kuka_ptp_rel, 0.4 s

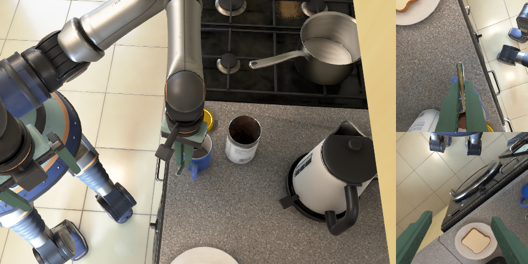R joints 156 -12 -123 52 -14 104 -127, 342 63 364, 0 0 -100, 0 100 0, 80. L joints -31 116 48 112 119 -85 159, 387 291 167, 9 -14 -99, -87 -50 -1, 7. Torso joints 333. Camera 635 120 944, -33 28 -90, 66 75 -1

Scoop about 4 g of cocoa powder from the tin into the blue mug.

R: PTP_REL {A1 -0.02, A2 -0.07, A3 0.01, A4 -0.09, A5 0.00, A6 0.04, A7 0.01}
L: PTP_REL {A1 5.13, A2 -17.98, A3 -0.08, A4 3.04, A5 -0.60, A6 1.35, A7 -6.30}
L: GRIP(5.4)
